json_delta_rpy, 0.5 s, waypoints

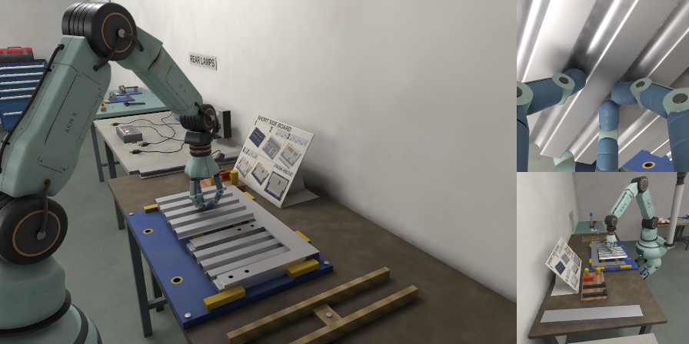R 427 107 862, -2 -4 -100, -24 -97 4, 21, tips 0 -25 147, 9 12 142, -9 12 142. Base. Camera -140 -718 1347, 64 68 -37, 72 -69 -1

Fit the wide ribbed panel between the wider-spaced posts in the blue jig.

{"arm": {"position": {"x": 2.3, "y": 3.1, "z": -16.2}, "rotation": {"roll": -7.5, "pitch": 1.4, "yaw": 0.0}, "grip": 0.04, "thumb": {"thumb_x": 0.0, "thumb_y": 15.9, "thumb_z": -6.5}, "index": {"index_x": -5.5, "index_y": -10.2, "index_z": -5.0}, "middle": {"middle_x": 5.0, "middle_y": -9.0, "middle_z": -4.3}}, "base": {"forward": 0.4, "left": 0.2, "turn_left": 0.0}}
